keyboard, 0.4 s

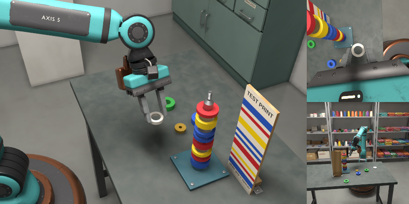R 10 619 651, 23 90 -38, -86 0 -52, 38. Camera 812, 0 66 75, 100 -1 0

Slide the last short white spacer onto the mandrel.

> d51 r78 s9 x9
